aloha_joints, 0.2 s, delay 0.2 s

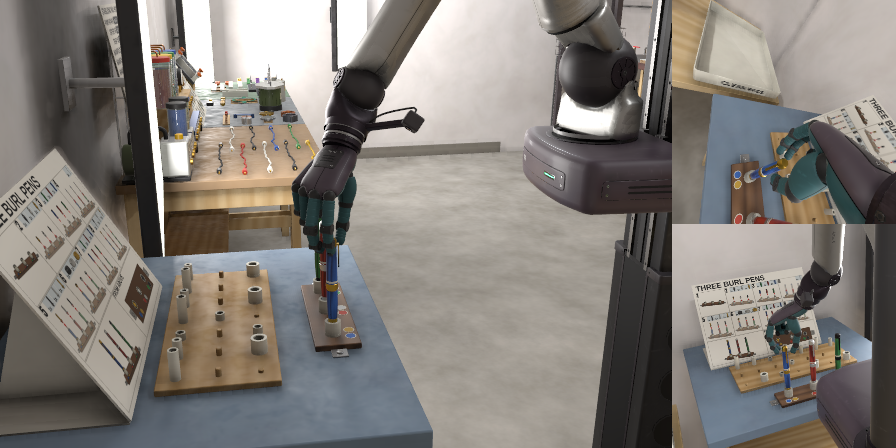R joints -20 37 -20 115 88 40 -129, 488 128 161, 1 1 -100, 53 85 1, 28, tips 15 25 124, 24 68 125, 6 69 125, -10 42 63, -22 40 57. Torso joints 819. Base. Camera 542 1093 514, -6 -95 -32, -100 7 -1
[-0.356, 0.648, -0.356, 2.001, 1.540, 0.706, -2.246, 0.30, 0.015, 0.025, 0.124, 0.024, 0.068, 0.125, 0.006, 0.069, 0.125, -0.010, 0.042, 0.063, -0.022, 0.040, 0.057, 0.819, 0.000, 0.000, 0.000]

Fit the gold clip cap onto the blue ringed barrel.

[-0.373, 0.589, -0.377, 2.000, 1.457, 0.711, -2.155, 0.30, 0.015, 0.025, 0.124, 0.024, 0.068, 0.125, 0.006, 0.068, 0.125, -0.010, 0.040, 0.065, -0.022, 0.040, 0.058, 0.819, 0.000, 0.000, 0.000]
